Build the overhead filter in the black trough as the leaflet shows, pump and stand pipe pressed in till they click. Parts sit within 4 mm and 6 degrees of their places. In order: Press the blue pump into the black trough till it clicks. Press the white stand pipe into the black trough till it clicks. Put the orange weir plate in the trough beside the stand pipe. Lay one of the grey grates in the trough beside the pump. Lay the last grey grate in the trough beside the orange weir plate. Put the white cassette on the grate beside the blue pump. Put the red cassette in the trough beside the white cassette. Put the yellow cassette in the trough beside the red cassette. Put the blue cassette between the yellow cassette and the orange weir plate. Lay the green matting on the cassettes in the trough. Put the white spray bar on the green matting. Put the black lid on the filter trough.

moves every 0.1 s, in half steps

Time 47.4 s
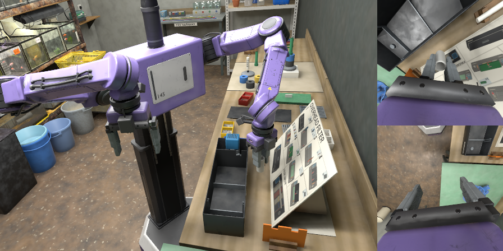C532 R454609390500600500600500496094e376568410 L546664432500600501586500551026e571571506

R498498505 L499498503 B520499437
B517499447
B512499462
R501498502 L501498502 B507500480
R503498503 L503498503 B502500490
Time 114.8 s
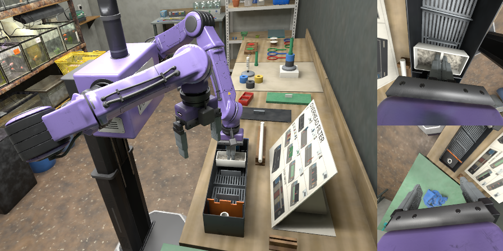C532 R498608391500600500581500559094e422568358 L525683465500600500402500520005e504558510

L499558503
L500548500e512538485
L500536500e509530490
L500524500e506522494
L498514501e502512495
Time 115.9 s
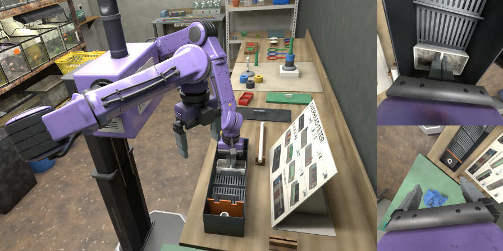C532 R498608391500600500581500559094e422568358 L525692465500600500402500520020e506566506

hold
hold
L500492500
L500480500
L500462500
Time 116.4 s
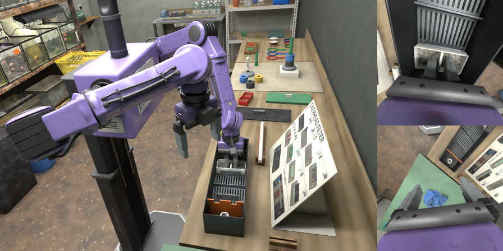C532 R498608391500600500581500559094e422568358 L525690465500600500402500520022e506566506

L500444500
L498420501
L501396502e483430542
L503380514500504500500e482422562
L508378535500510500500
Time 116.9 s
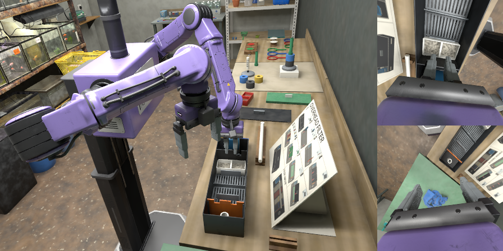C532 R498609391500600500581500559094e422568358 L525670466501600500402501521022e502553513

L517400566501522502500
L526436597501534502500
L531474618501542502503e518476610
L533500630500544500500e525492612
L535516634500546500500e524504610
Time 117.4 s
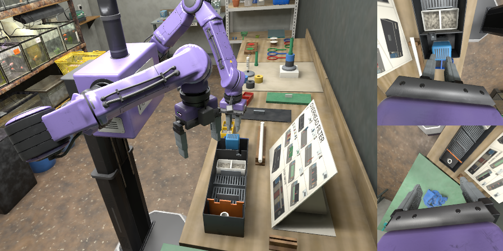C532 R498608391500600500581500559094e422568358 L531660488500600499411501546025e503543535

L535522634502546499500e519512608
L535524634502546499503e513518610
L534522632502546499500e508524612
L534522632502546499500e500528613
L535522634502546499500e493532613
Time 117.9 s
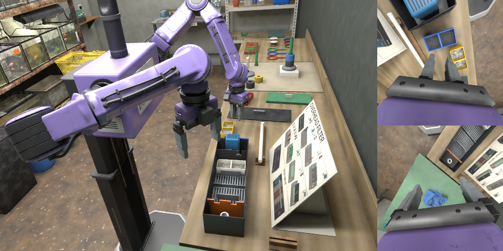C532 R498609391500600500581500559094e422568358 L539665517500600499433501574028e506547560

L535522634503544501500e486538611
L535522634503544501500e481542609
L534522632502544499504
L537522633502546499500
L537522633500546500503e464554591
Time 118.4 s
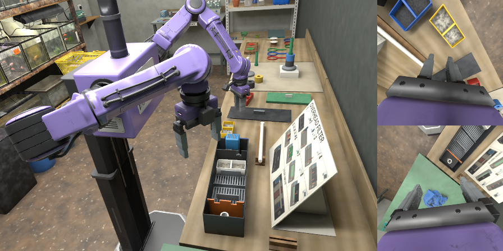C532 R498608391500600500581500559094e422568358 L546670546500600499462501592033e501556584

L537522633500546500500e461558586
L537522633502546499500e460562580
L537522633502546499500e462560567
L537522633502544499500e465560557
L535522634502544499503e470560547
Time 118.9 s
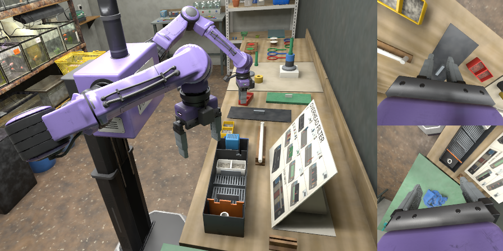C532 R498608391500600500581500559094e422569358 L554675574500600499495501600036e492569601

L537520633502544499500e475554537
L537522635502546499500e486556526
L537522635502546499500
L537520635502546499500
L538518631501544497500
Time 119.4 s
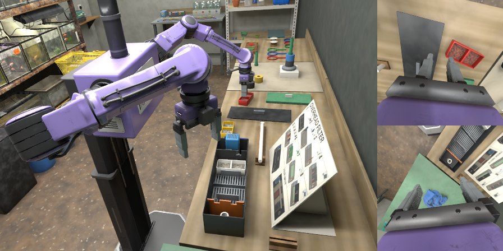C532 R498608391500600500581500559094e422568358 L561680603499600499530501595036e489581607

L536518625501542497500
L530516602501534497500
L523514570501524497500
L515510537501514497500
L510506516
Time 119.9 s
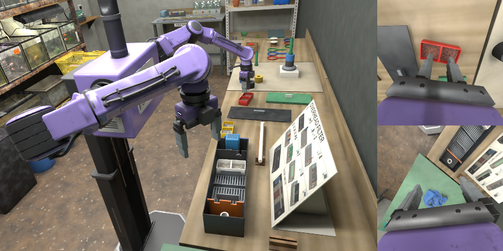C532 R498608391500600500581500559094e422568358 L566683621500600499549501587036e495587604

hold
hold
hold
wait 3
L499510498
L501524496
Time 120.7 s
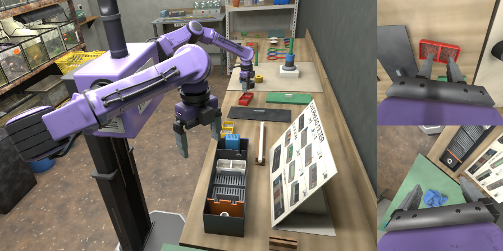C532 R498608391500600500581500559094e422568358 L566684621500600500549500587036e495587603

L501544496
L501556496
L499556496
L501544496
L500524500
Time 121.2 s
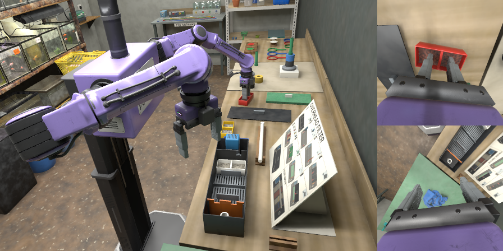C532 R498608391500600500581500559094e422568358 L566694620500600500549500587036e500592600

L500510500
hold
hold
hold
L500500500501500502464
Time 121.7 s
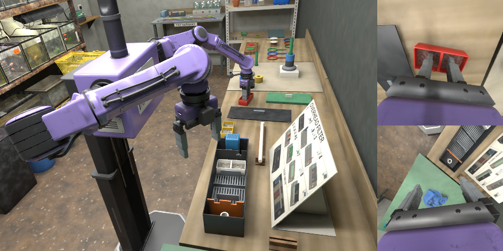C532 R498608391500600500581500559094e422568358 L566695620500600500549500587035e500593599

hold
hold
hold
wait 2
L499484498
L499464496
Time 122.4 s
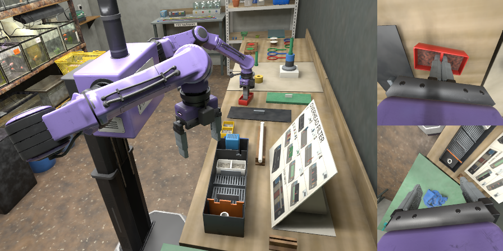C532 R498608391500600500581500559094e422568358 L566694620499600500549500587005e500593599

L497432484500502500500e466464529
L491408469500506500500e448452538
L484402436500514500500e436452542
L474410409500520500500e436464540
L469422388500524500500e440476534
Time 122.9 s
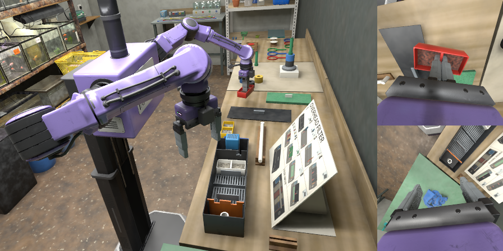C532 R498608391500600500581500559094e422568358 L563676609500600500556500583005e490584607

L468430380500526500500e452486526
L467436376499526503500e467490516
L467440376499526503500e480492509
L466442374499526503500
L465446372500528500500
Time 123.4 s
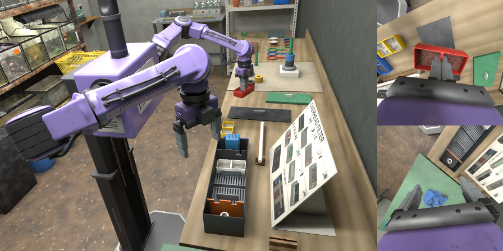C532 R498608391500600500581500559094e422568358 L557663582500600500571500571005e483581610

L465448370500528500500
L464452368500528500500e523452475
L464458368498528501500e529450468
L463464367499528503500e537448459
L463468367499528503500
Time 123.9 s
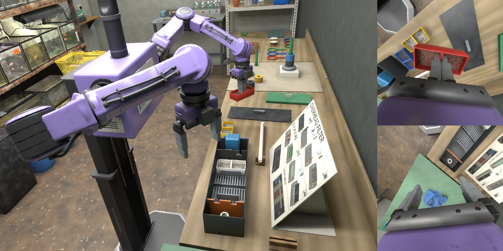C532 R498608391500600500581500559094e422568358 L550653554500600501584499554005e487571605

L463472365499528503500
L462476363498528501500
L461482361498530501500e550454427
L461486361498530501500e552462420
L461492361498530501500e554470413
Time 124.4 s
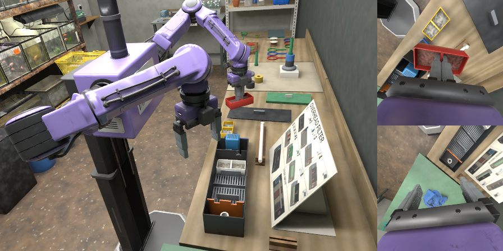C532 R498608391500600500581500559094e422568358 L542649525500600501594500535005e498559590

L461496361498528501500e553474405
L461502361498528501500e551480397
L461506361498530501500e549490392
L461512361498530501500e543496387
L461516361498530501500e540504384
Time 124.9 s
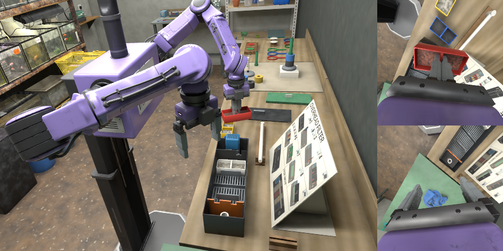C532 R498608391500600500581500559094e422568358 L534650495500600501599500514005e509555567

L461522361498528501500e534512382
L460526363498528501500e529522379
L460532363498528501500e523530379
L461536365498528501500e517538379
L461540367498528501500e510546380
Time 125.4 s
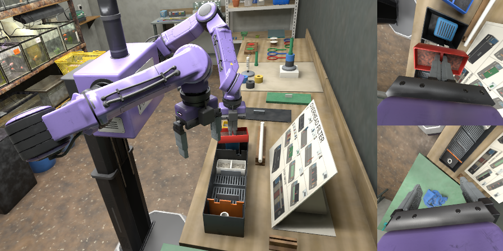C532 R498608391500600500581500559094e422568358 L527656466500600501600500493005e515559541

L465548377498526501500e505554388
L469556394498522501500
L479556429498516501500
L487548464
L495530487
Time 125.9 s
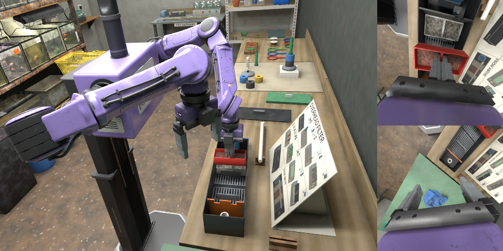C532 R498609391500600500581500559094e422568358 L522667449500600501598500480005e516569522

hold
hold
hold
hold
hold
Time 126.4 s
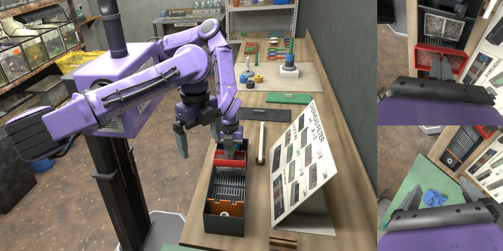C532 R498608391500600500581500559094e422568358 L522668449500600500598500480005e516571521

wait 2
L497506499
L496514495
L496530495
L497544497
L499556498
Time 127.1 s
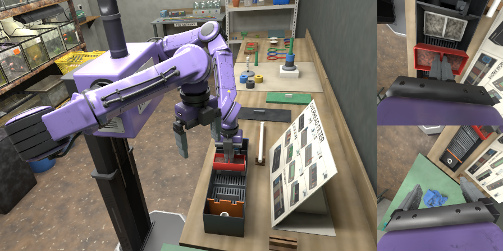C532 R498608391500600500581500559094e422568358 L521672448500600501598500480005e516573519

L500562500e505540490
L500562500
L501558502
L499550504
L499542504
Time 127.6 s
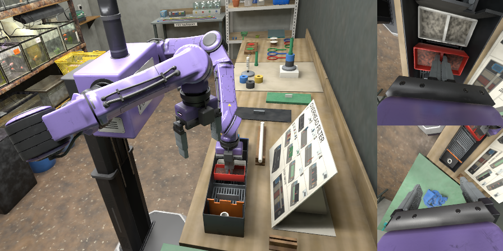C532 R498608391500600500581500559094e422568358 L522686448500600500598500480005e516582516

L499534504
L501526502
L501520502
L500516500
hold
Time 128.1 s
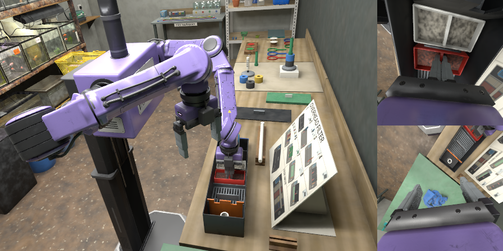C532 R498608391500600500581500559094e422568358 L522692449500600500598500480005e516585515

hold
hold
L498502501500500500517
hold
hold
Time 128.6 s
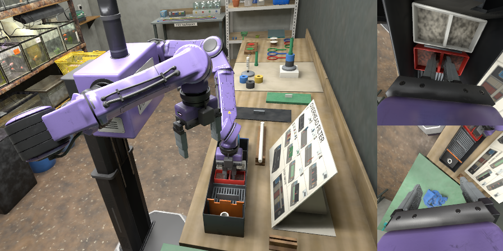C532 R498608391500600500581500559094e422568358 L521692449500600500598500480022e516586515

hold
L501492502
L501480502
L500462500e501476510
L500444500e503470516
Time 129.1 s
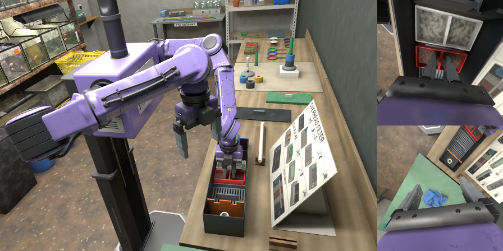C532 R498608391500600500581500559094e422568358 L521688449500600500598500480022e516583516

L500420500
L501394502
L502382516500492500500
L504384541500480500500e493414558
L506400566500468500503e493418575
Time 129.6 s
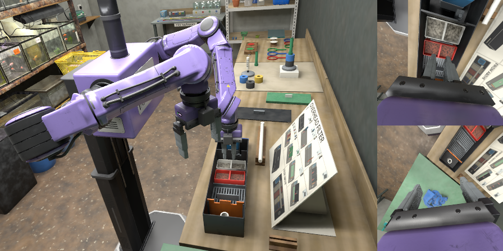C532 R498609391500600500581500559094e422568358 L522666453500600500599500487025e516569523

L507420585501460502500e491428584
L508438595501454502500e488436585
L509452599501452502500e483442584
L509462599501452502503e480450581
L509470597503452501500e477456580
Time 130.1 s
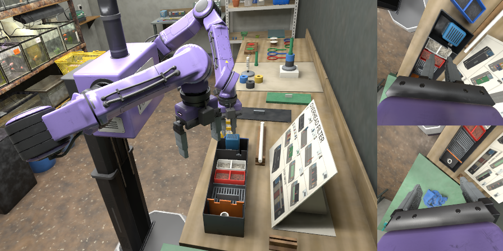C532 R498608391500600500581500559094e422568358 L524653473500600499598500520028e513555542

L507480597503452501500e474464577
L509488599503452501500e474470575
L509498599500452500503e473476573
L509506599500452500500e474482571
L508516599500452500500
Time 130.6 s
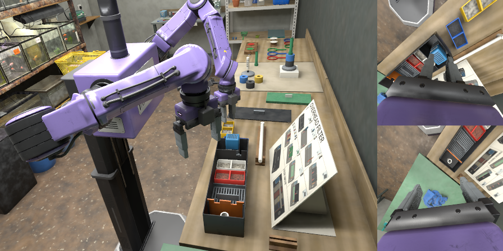C532 R498608391500600500581500559094e422568358 L526652494500600499585500553031e507548558

L507524597501452502500
L509532597501452502503
L509540597503452501500e484502550
L509550597502454499500
L509558597502454499500
